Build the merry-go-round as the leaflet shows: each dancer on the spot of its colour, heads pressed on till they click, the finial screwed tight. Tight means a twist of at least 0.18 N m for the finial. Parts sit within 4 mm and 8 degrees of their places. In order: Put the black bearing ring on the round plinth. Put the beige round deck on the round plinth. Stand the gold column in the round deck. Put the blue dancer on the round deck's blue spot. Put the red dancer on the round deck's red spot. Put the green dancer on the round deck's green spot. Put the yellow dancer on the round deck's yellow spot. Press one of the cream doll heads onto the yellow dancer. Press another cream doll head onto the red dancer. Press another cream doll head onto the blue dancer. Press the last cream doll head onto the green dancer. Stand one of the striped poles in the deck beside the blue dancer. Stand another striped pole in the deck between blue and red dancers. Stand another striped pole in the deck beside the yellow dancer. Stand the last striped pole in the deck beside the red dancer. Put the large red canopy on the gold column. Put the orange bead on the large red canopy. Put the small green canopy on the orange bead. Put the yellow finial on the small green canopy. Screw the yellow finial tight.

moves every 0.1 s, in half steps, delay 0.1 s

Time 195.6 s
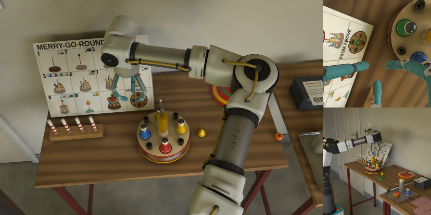C554 R464705413497600503494503400034t500477699i520512700m480511699e547632366

R355508451498480497500e379496528
R364518438498482497500e390502520
R379528433499482498500
R408534442499486498500
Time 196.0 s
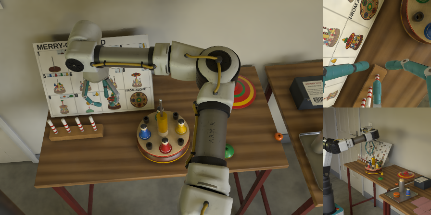C554 R441706407499600501505501400034t500477699i520512700m480511699e527631372

R438536456497490499500
R464526473498494501500
hold
hold
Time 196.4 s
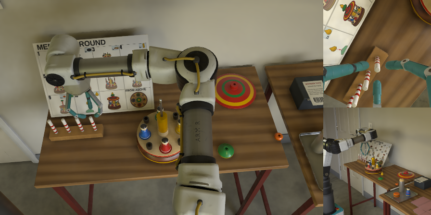C554 R429712399500600500511500401034t500477699i520512700m480511699e517633373

hold
hold
hold
R501512497
R501524497
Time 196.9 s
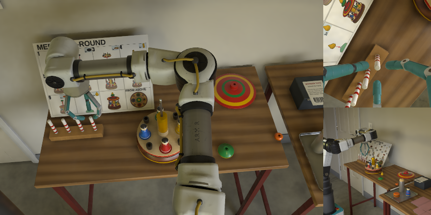C554 R429712399500600500512500401034t500477699i520512700m480511699e517634373

R501540497
R499548498
R499544498e498522504
R499534498
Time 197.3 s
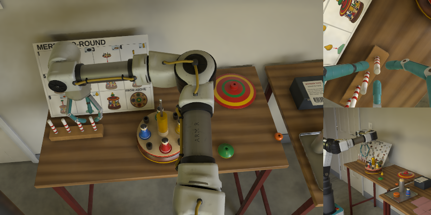C554 R429718399500600500512500401034t500477699i520512700m480511699e517637374

R499520498
hold
hold
hold
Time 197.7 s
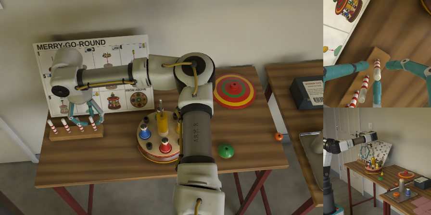C554 R429722399500600500512500401034t500477699i520512700m480511699e517639374

hold
Rt500502500i498498500m502499500
Rt500508500i493495500m507496500
Rt500512500i489494500m510494500
Rt500511500i490495500m510495500
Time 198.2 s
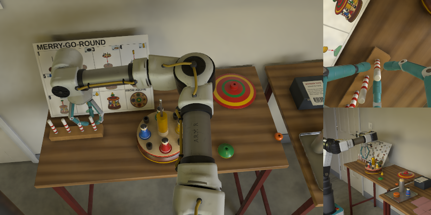C554 R429722399500600500512500401022t500483699i515509700m484509699e517639374

Rt500504499i495497498m505497499
Rt500501500i499499500m500500501
Rt500505499i494496498m505497498
Rt500510497i488493496m511493496
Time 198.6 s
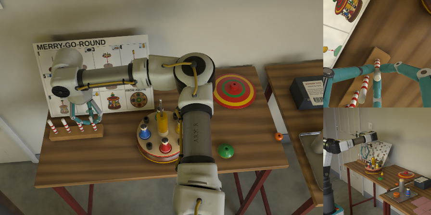C554 R429722399500600500512500401010t500489699i510506700m489506700e517639374

R498496497t500512495i484491493m516491493
R498486497m516491493
R498472497
R499452498
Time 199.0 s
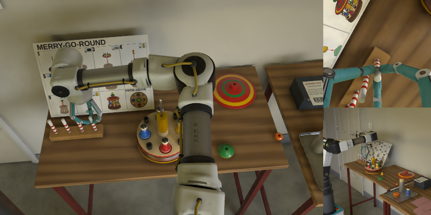C554 R429722399500600500512500401007t500491698i508505699m491506699e517639374

R503436498
R523424500
R548422501e540460489
R578426504e572460484
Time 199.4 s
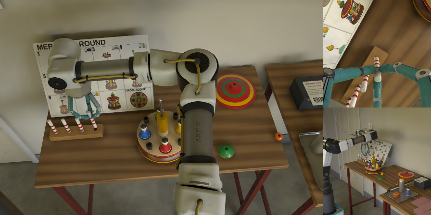C554 R430712399500600500512500401007t500491698i508505699m491506699e518635373

R602432505
R621444506
R630452505499500498500
R635462506e613494466
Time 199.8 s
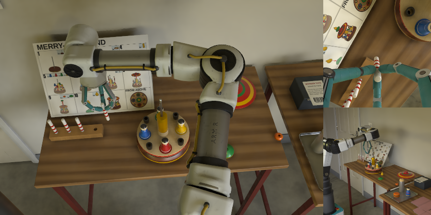C554 R446702400499600500512500401007t500491698i508505699m491506699e532629370

R635470506e614498460
R631482507t500510497i485493494m516490493e606502458
R620494504
R592506505
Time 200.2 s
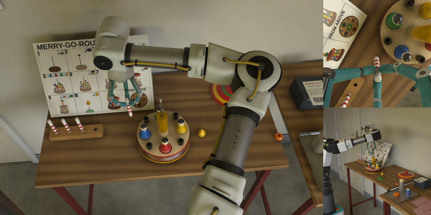C554 R468698401499600500512500401007t500491699i508505699m491505699e550628364

R562516502
R533516501
hold
hold
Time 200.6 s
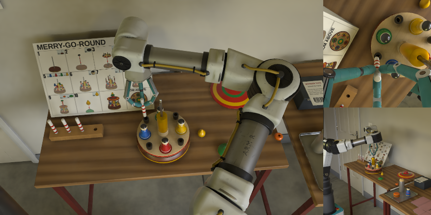C554 R478700402500600500512500401007t500491699i508505699m490505699e559631360

hold
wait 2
R501502497
R501506497498500501500
R501510497
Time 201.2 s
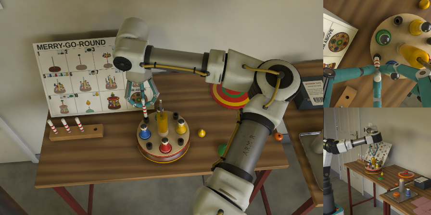C554 R478701402500600500512500401007t500491699i508505699m490505699e560631360

R499512498497500502500
R499512498
R499512498
R499512498
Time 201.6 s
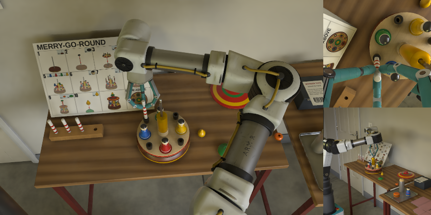C554 R478703402499600498512498401007t500491699i508505699m490505699e560632360

R498512497
R498512497
R498512497
R499512498
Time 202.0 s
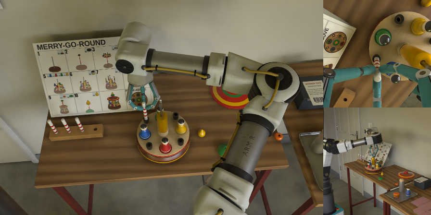C554 R478705402499600498512498401007t500491699i508505699m490505699e560634360

R499512498
R499512498
R498512497
hold
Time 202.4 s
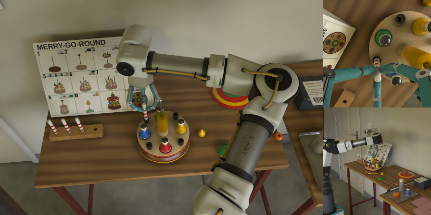C554 R479708402499600498512498401007t500491699i508505699m490505699e560635360

hold
hold
hold
R499496498t500507498i489494496m513493495
Rt500503499i496498499m504498498
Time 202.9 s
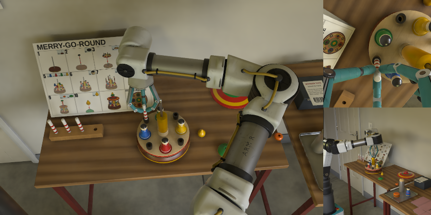C554 R478709402499600498512498401007t500491699i508505699m490505699e560635360

Rt500499500i501500500m499500500
Rt500499500i501501500m499501500
Rt500498500i501501500m499501500
Rt500498500i502501500m498501500
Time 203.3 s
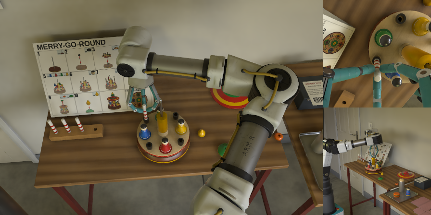C554 R479709402499600498512498401011t500489699i510506700m489507700e560635360

Rt500495500i505503500m496502500
R498494497t500494500i506503500m495503500
R498480497t500495500
R498462497e500480496
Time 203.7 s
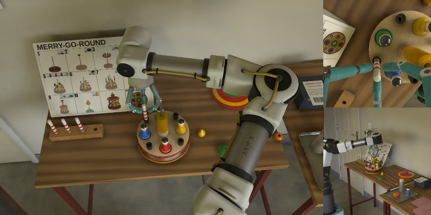C554 R479708402499600498512498401023t500483699i515509700m484509700e560635360

R493448497
R481442495t500499500
R452446494
R420454493
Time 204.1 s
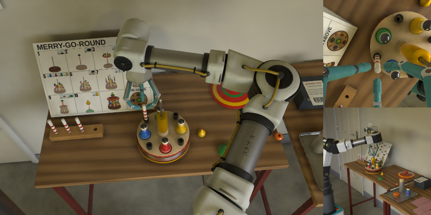C554 R477701402499600498512498401025t500481699i516510700m483510700e560632360

R390464490502500499500e415474533
R371474488e398476537
R361486484e385478535
R357496485502500499500
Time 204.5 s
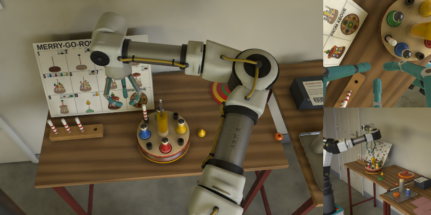C554 R461696401499600499512499401026t500481699i516510700m483510700e548627365

R357508485
R357516485
R360528485e376510520
R363540488503500501500
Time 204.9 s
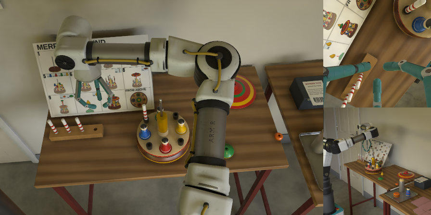C554 R439697399500600499512499401026t500481699i516510700m483510700e528626370

R378556488
R397568488
R428566490
R455558492
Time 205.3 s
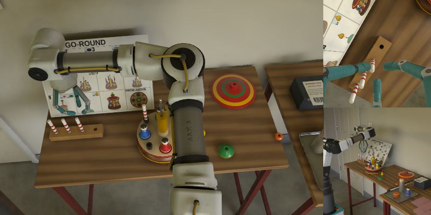C554 R420706398501600499512499401026t500481699i516510700m483510700e510629373

R479538496
hold
hold
hold
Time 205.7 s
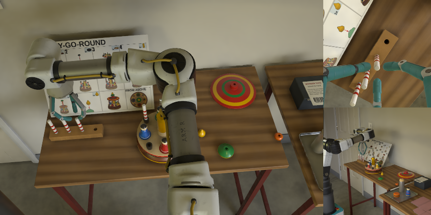C554 R416712398500600500512500401026t500481699i516510700m483510700e505634373

hold
R499510498
R499524498e498510501
R499540498
R499546498
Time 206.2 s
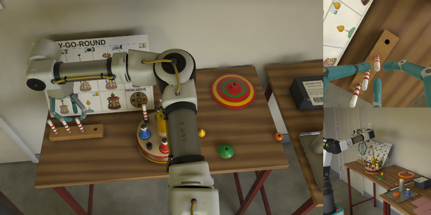C554 R416714398500600500512500401026t500481699i516510700m483510700e505635373

R501544497
R499534498
hold
R498508497
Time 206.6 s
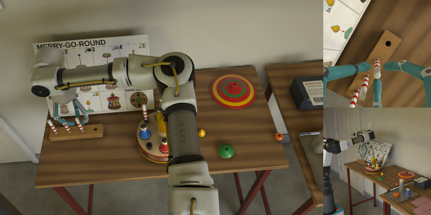C554 R416721398500600500512500401026t500481699i516510700m483510700e505638374

hold
hold
hold
Rt500502500i497498500m502499500
Rt500507500i495497500m507496500
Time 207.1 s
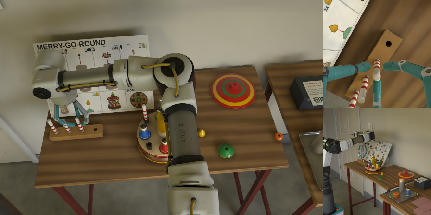C554 R416722398500600500512500401025t500481699i516509700m483510700e505639374

Rt500510500m509495500
Rt500504500i495497500m504497500
Ri499499500
Rt500504498i493496497m506497497
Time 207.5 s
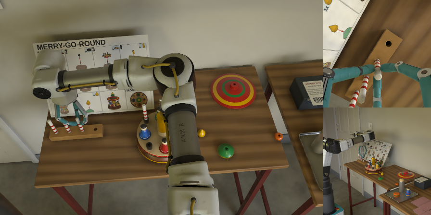C554 R416722398500600500512500401011t500488699i511506700m490505700e505639374

Rt500509497i488493495m512493495
Rt500512496i485491494m516491494
R499496498
R499484498i486492494m514492494
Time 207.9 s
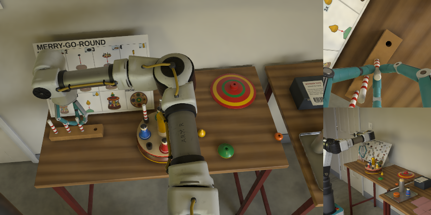C554 R416722398500600500512500401007t500490698i509505699m492504699e505639374

R499468498
R502438496
R509414492e507454493
R533398485
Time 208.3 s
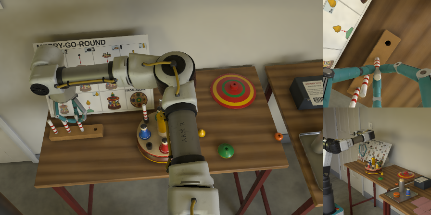C554 R416717398500600500512500401007t500490698i509505699m492504699e505637374

R559396478
R590406466
R613422459
R631438453e630468479
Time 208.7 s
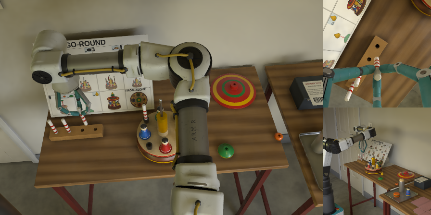C554 R426702395499600500512500401007t500490698i509505699m492504699e514628372

R637454449e636476473
R642468448e644486463
R644478447e644494456
R645490446e643504450
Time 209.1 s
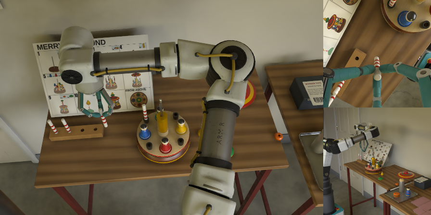C554 R448695387499600501512501401007t500490698i509505699m492504699e535624368

R645500446
R640512449
R629522451
R602532461
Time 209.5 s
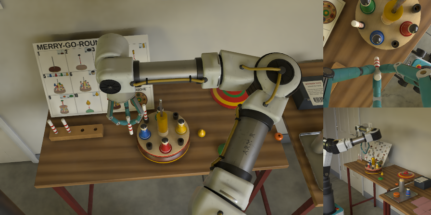C554 R470695379499600501512501401007t500490698i509505699m492504699e558625359

R569536471
R537528484
R515516491
hold
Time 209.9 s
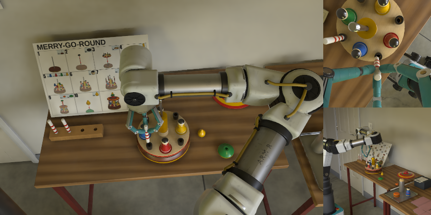C554 R482700375499600500512500401007t500490698i509505699m492504699e570630352

hold
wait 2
R496502498499500498500
R496506498e497498502
R493512497498500497500
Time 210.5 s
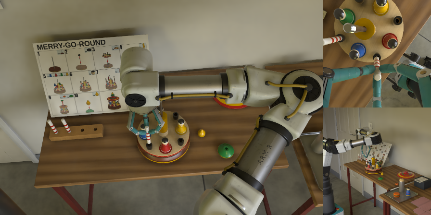C554 R482701374500600500512500401007t500490698i509505699m492504699e571631352

R496512498
R496514498
R496512498
R498512497
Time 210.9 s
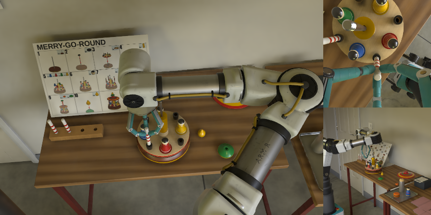C554 R482703374501600499512499401007t500490698i509505699m492504699e569631353

R498512497i486491494m514493494
R498514497
R499514498
R499514498
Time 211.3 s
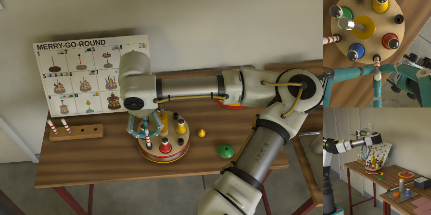C554 R482705374501600499512499401007t500490698i509505699m492504699e569632353

R499512498
R498512497
R498512497
hold
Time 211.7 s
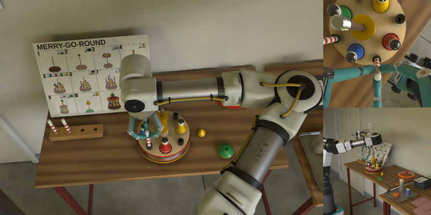C554 R482708374501600499512498401007t500490698i509505699m492504699e570633354

R499504498
hold
hold
R499498498t500508498i490493496m510494496
R499496498t500503499i496498499m504498499
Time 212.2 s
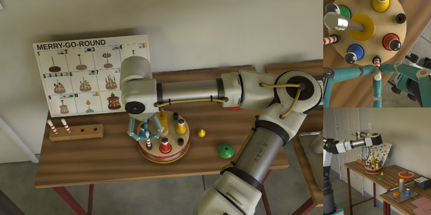C554 R482709374501600499512499401007t500490698i509505699m492504699e570634354

Rt500499500i501500500m499500500
Rt500499500i501501500m499501500
Rt500498500i501501500m499501500
Rt500498500i502501500m498501500
Rt500494500i505503500m494503500
R498494497i505503500m494504500
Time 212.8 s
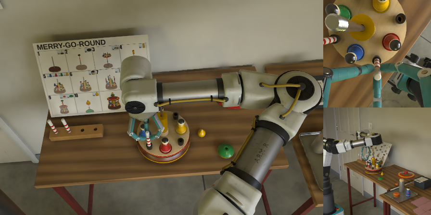C554 R482709374501600499512499401012t500487699i511507699m490506699e570634354

R498480497
R498460497t500498500m498501500
R496438498t500499501
R494424499e499466491
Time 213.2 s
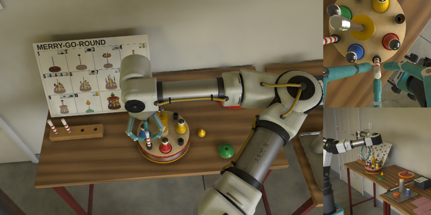C554 R482707374501600499512499401024t500482699i516509699m484510699e570633353

R480426503e482464502
R462436507e463462513
R428456516e436468533
R398468525e411470546
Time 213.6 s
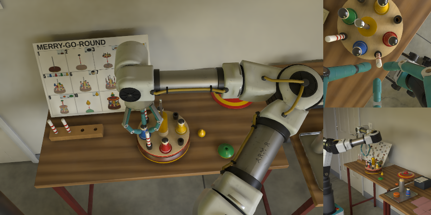C554 R480696375501600499512499401025t500481700i516509699m484509699e567627354

R375484530e388478555
R363496533e378484554
R359506535503500501500
R359512535
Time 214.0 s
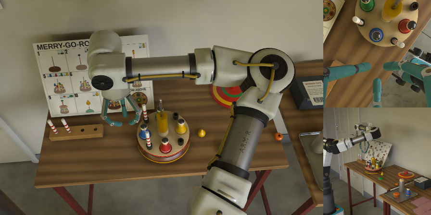C554 R463692380502600498512498401025t500481700i516509699m484509699e551623362

R359516535
R359520535e370510533
R361526534502500503500e372516525
R361532534e375520518
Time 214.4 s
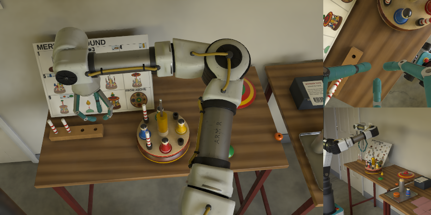C554 R441695386502600499512499401025t500481700i516509699m483509699e529623369

R366540533e372528513
R368546534
R376554531
R389560526
